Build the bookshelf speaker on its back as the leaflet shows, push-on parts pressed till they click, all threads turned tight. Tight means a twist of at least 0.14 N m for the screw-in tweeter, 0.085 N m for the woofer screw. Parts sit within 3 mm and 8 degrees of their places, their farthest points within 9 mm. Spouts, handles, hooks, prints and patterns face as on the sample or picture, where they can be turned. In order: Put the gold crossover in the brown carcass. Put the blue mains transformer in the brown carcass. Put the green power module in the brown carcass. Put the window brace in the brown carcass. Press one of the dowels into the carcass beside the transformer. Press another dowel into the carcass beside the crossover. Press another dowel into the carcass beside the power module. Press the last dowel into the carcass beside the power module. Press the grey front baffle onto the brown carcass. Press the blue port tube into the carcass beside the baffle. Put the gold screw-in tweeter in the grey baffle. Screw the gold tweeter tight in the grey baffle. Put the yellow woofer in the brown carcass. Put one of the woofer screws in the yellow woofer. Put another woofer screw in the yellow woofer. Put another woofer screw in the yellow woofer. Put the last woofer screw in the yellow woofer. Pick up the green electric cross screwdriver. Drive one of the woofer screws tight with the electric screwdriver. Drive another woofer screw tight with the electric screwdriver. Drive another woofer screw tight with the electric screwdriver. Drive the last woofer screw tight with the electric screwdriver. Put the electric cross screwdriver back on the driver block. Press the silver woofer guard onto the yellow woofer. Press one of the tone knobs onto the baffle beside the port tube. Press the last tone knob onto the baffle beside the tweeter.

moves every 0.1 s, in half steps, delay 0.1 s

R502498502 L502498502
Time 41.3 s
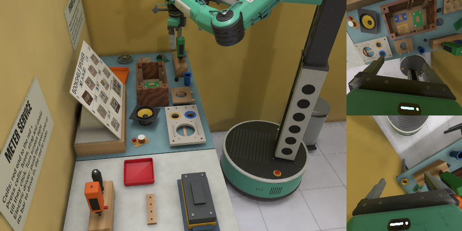C541 R539684669500600500472500404110e625663679 L501661568501600500528500596110e545605486

R502498502500502500500
R502498502500508500500
R502498502500508500500
hold
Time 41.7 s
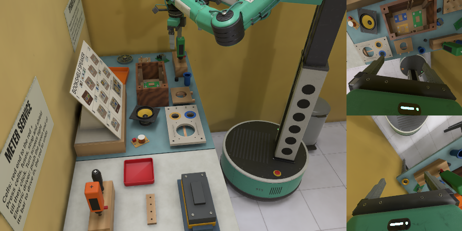C541 R539684669500600500468501405110e625663678 L501661568501600500528500596110e545605486

hold
hold
hold
R505498503
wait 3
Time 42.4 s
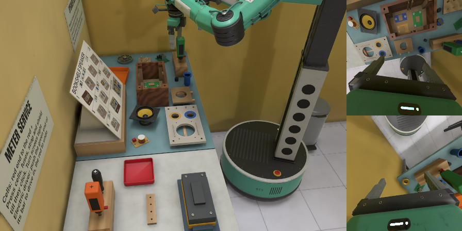C541 R539684669500600501468501405110e625663678 L501661568501600500528500596110e545605486

B501501503
B503504510
B506507520
B510511530
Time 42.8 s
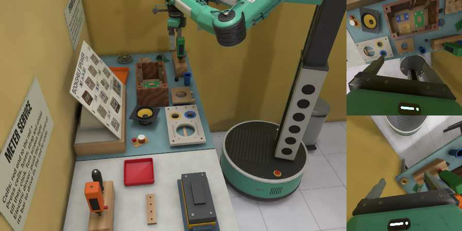C541 R537684667500600500470500405110e623663677 L501661564501600499525500597110e546605484

B513515539
B515519548
B517521556
B519524562
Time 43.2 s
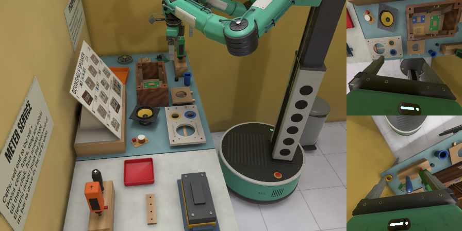C541 R521684645500600500483500402110e607663669 L498661539501600499513500599110e554605468

B520526568
B521528573
R504498499 B523529576
B523530577
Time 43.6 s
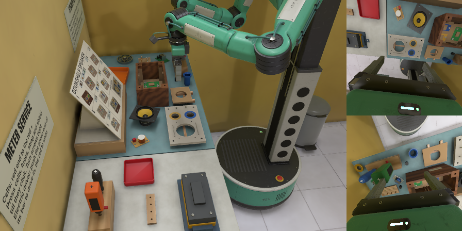C541 R503684607500600501504501400110e583663649 L504661498501600500491500600110e572605442

B523530579
B523530578
B523529576
B522528572
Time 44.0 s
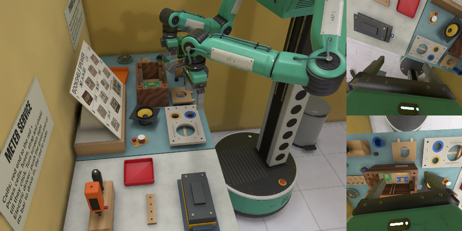C541 R492684560500600501528501404110e560663620 L519661455501600500467500595110e599605416

B520526568
B518524563
B517521555
B515518547
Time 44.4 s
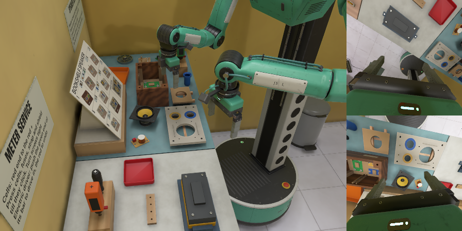C541 R493684519500600501547501412110e546663591 L540661421501600501449500586110e627605400

B512514539
B509511530
B506508520
B503504510
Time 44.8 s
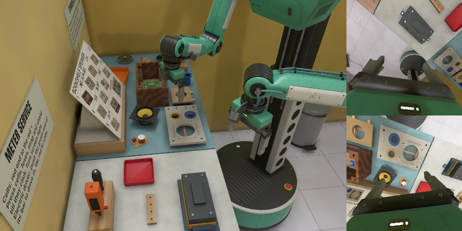C541 R496684498500600501556501417110e541663573 L554661406501600501440500580110e645605393

hold
hold
hold
hold
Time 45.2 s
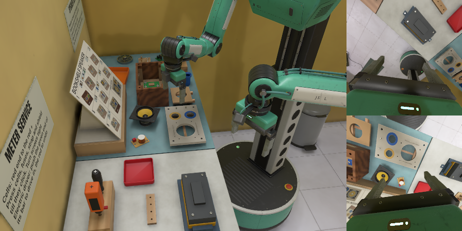C541 R497684496500600501557501418110e541663571 L556661405501600500439500579110e648605392

hold
hold
hold
hold
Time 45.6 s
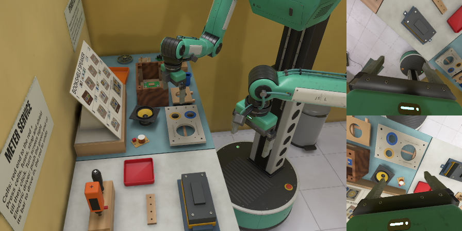C541 R497684496500600501557501418110e541663570 L556661404501600500439500579110e648605393

R485512499500500500460
R468528493500500500460
R446546485500500500460
R426562482498502500474
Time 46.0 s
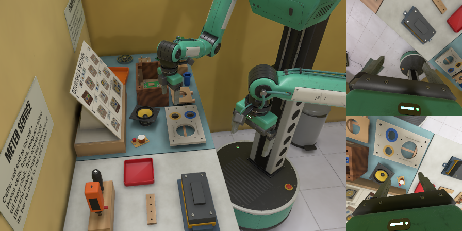C541 R492688494500600501557501418070e539663570 L556661405501600500439500579110e648605393

R418572479
R413574478
R415576476
R419580477
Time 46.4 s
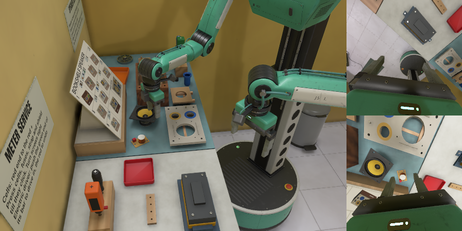C541 R473704489500600501556500417052e530659564 L556661405501600500439500579110e648605392

R434588482498502502500
R452588488
R474570495
R492544500
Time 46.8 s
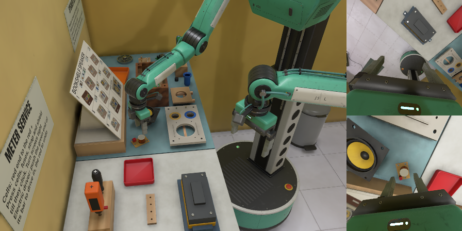C541 R460724485500600501556501417052e522652554 L556661405501600500439500579110e648605392

R500522502
hold
R501498504500500500500
hold
R500500502
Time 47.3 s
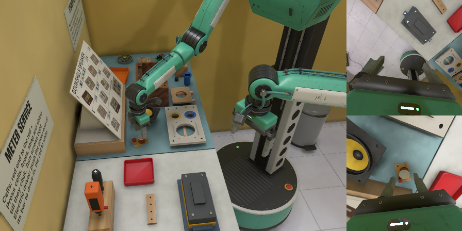C541 R460728485500600500556501417052e521650552 L556661405501600500439500579110e648605392

R500514502
R501528504
R501532506
R501526504498500500460
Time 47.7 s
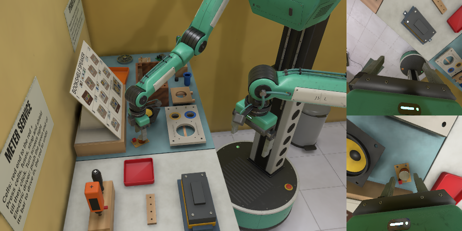C541 R460732485500600501556501417052e520649551 L556661405501600500439500579110e648605392

R500514502498500500460
R502502502500500500460
R503498503500500500490
R501496504500500500490
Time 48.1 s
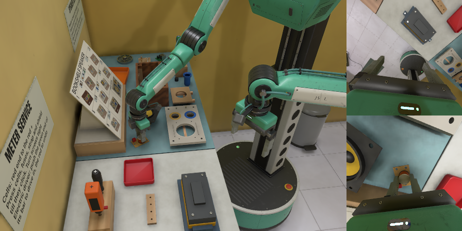C541 R460736485500600500556500417031e520648549 L556661405501600500439500579110e648605392

R501478504500500500490
R501454504500504500500
R502430510500520500500
R505412521500538500500
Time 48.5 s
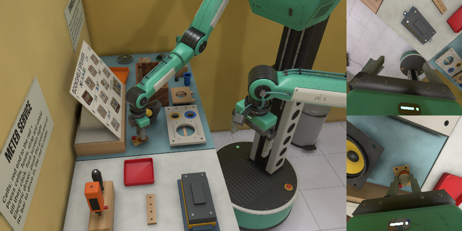C541 R460731485500600500555500416031e521650552 L556661405501600500439500579110e648605392

R508410547500552500500
R515420575500562500500
R519438596500566498500
R520452608500568498500
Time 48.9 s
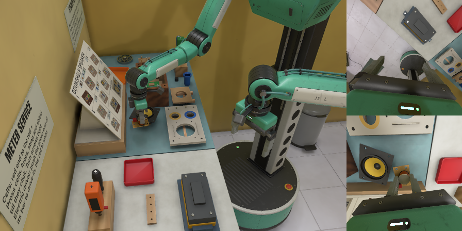C541 R462712494499600500521500402031e528657562 L556661405501600500439500579110e648605392

R522460616502570500500
R522466618502572500500
R522470616502572498500
R522470616500570498500
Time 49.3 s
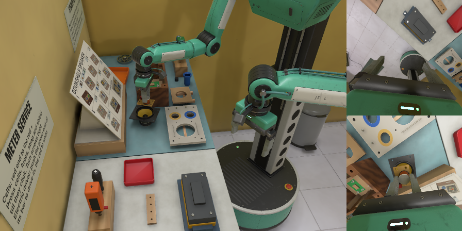C541 R466703519499600500468500405031e541664574 L556661405501600500439500579110e648605392

R522468618500570500500
R524470618502570500500
R524478616502568500500
R521490612502566500500e542506513
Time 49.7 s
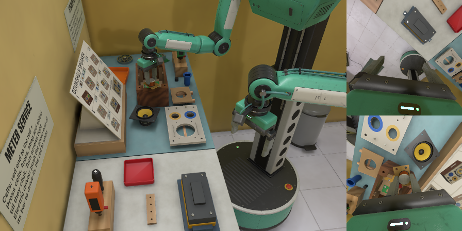C541 R471696544500600499424499435031e553667580 L556661405501600500439500579110e648605392

R518512592502558498500e537504508
R514536571500548498500
R508566543500540500500
R505590521502532500500
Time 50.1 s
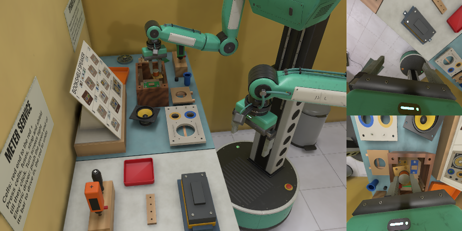C541 R474698564500600500404500473031e563668581 L556661405501600500439500579110e648605392

R504602507502518500500
R502602502
R502580502e504500507
R502552502
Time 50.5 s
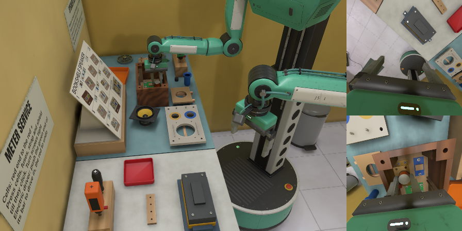C541 R475719567501600500401501489031e567668579 L556661405501600500439500579110e648605392

R500524502498500502500
hold
hold
hold
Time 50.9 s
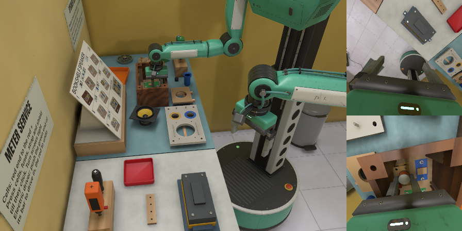C541 R475727567500600500401500489031e567668580 L556661405501600500439500579110e648605392

hold
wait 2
R500498500
hold
hold
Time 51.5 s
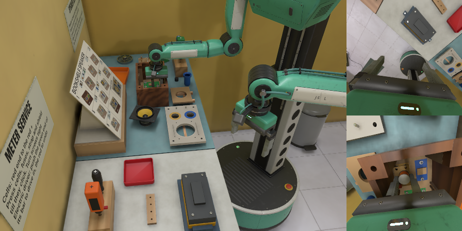C541 R475727567500600500401500488031e567668580 L556661405501600500439500579110e648605393

hold
R501504504
R503510503502502500500
R503514503
R500516502
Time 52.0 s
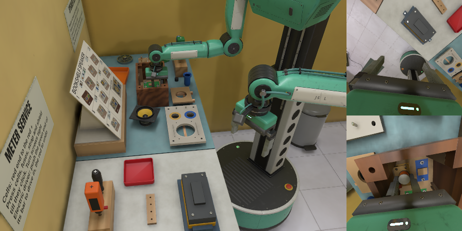C541 R475728567500600501401500489031e567668580 L556661405501600500439500579110e648605392

R501518504
R502520502
R504522501
R505528503
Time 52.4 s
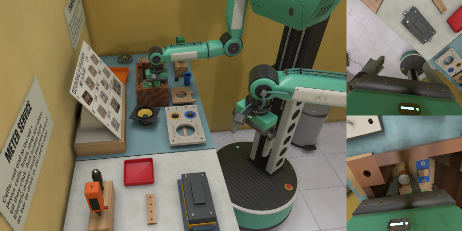C541 R475731567500600501401500489031e567668580 L556661405501600500439500579110e648605393

hold
R504528501
hold
hold
R502512502
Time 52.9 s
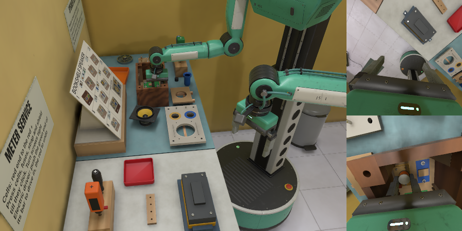C541 R475731567499600501401499489031e567668580 L556661405501600500439500579110e647605393

R500498502500500500500
R500494502
hold
hold
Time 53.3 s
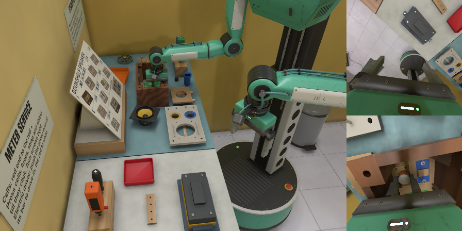C541 R475731567499600501401499489031e568668580 L555661405501600500439500579110e647605393

hold
R502498502
hold
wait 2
R502498502500500500510
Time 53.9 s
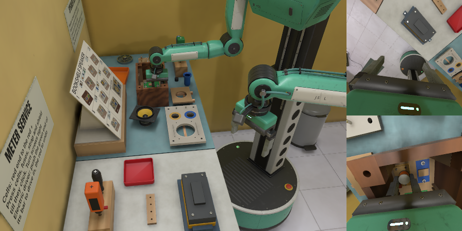C541 R475731567499600501401499489031e568668580 L556661405501600500439500579110e648605392

hold
hold
hold
hold
R498484502
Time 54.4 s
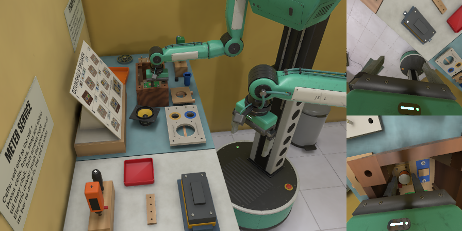C541 R475731567499600501401499489041e568668580 L556661405501600500439500579110e648605392

R498462502
R498432502
R500408502
R500406502500496500500
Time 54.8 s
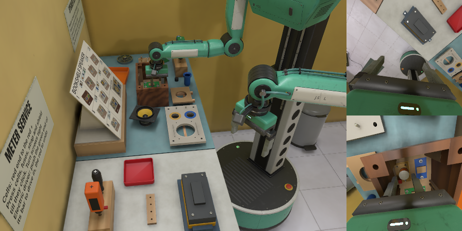C541 R475722567499600501401499489041e568668579 L555661405501600500439500579110e648605393

R500418502500488498521
R500438510500468498500e479502535
R500458520500446500500
R500474535500432500500
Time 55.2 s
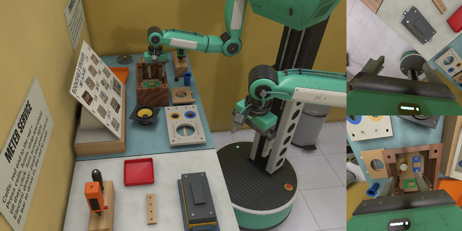C541 R475704567499600501403499477062e566668582 L556661405501600500439500579110e648605393

R499482543500424498500
R499492549500422498500
R499498551498422498500
R499502551498422500500
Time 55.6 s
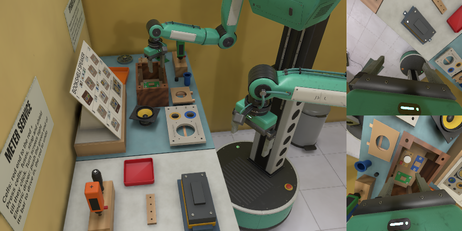C541 R474700576499600501430500429062e562667601 L556661405501600500439500579110e648605392

R499502551500422500500
R499502551500422500500
R499502551500422500500
R501504551500422500500
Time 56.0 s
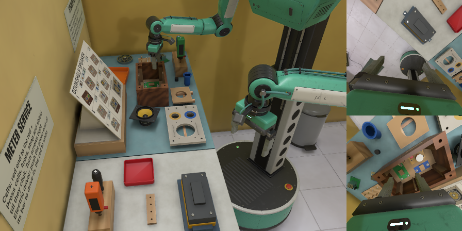C541 R474701587499600500483500402062e559660623 L556661405501600500439500579110e648605392

R501504551500424498500
R501502551500424498500
R501502551500422500500
R501502551498422500500
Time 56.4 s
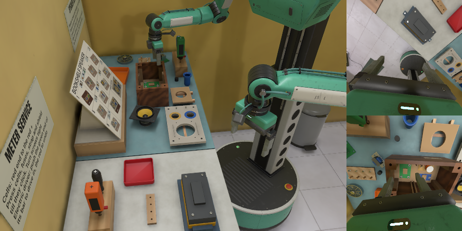C541 R473702598500600500541500409062e556650641 L555661405501600500439500579110e647605393

R501502551498422500500
R499502549500422500500
R501502549500422500500
R501500551500422500500
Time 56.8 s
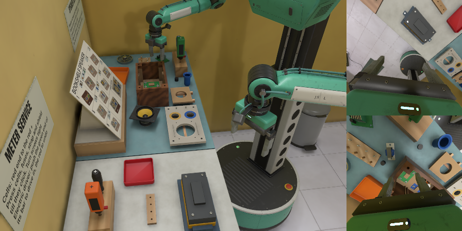C541 R473702609500600500586500448062e552636656 L555661405501600500439500579110e647605393

R499502551500422502500
R501504549500422502500
R503506549500422500500e484448530
R500514545500422500500e482456522
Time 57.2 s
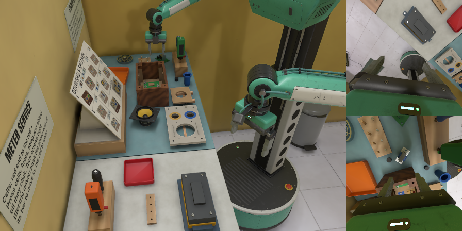C541 R472703620500600500600500506062e549622667 L555661405501600500439500579110e647605392

R500524539500422500500e479462517
R502532528500432500500
R502538516500446500500
R501556506500468500500
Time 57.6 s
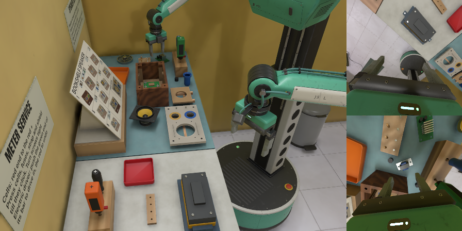C541 R472709628500600500580500559062e545614671 L555661405501600500439500579110e647605393

R502576502
R504570499
R502550498
R504526499
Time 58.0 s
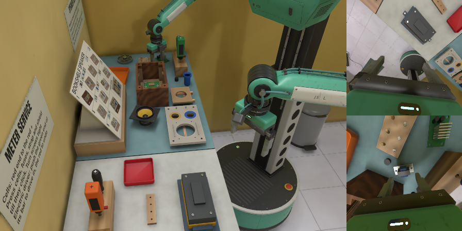C541 R472723629500600500571499570062e542620666 L555661405501600500439500579110e647605392

hold
hold
hold
hold
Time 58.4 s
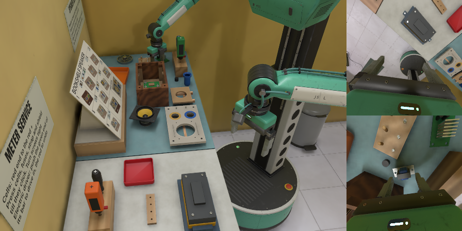C541 R472727629500600501571500570062e542622665 L555661405501600500439500579110e647605393

hold
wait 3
R503512497
R503526497498498502500
R502532498
